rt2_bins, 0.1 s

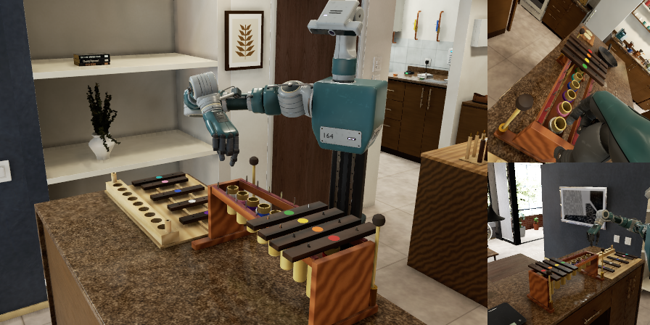R 425 -215 248, 1 0 -100, 47 88 0, 23, tips 15 21 124, 15 73 125, 6 43 74, -10 40 66, -21 39 59. Base. Camera 1519 431 663, -83 -45 -32, -48 88 1

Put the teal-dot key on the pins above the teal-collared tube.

0 117 109 126 128 128 128 196 128 128 128 128 128 128 128 128 128 128 128 128 128 128 128 128 128 128
